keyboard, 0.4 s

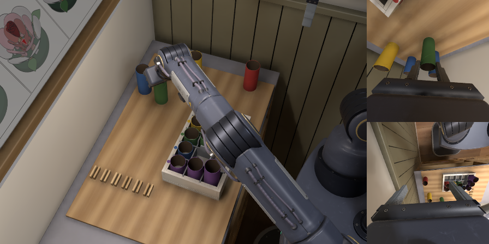R 299 782 891, -1 100 0, -35 0 -94, 110. L -81 1072 908, -22 87 44, -89 0 -45, 39. Base. Camera 1183, -1 82 58, 100 1 0

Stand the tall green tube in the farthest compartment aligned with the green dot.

L> d38 r43 s44 x6
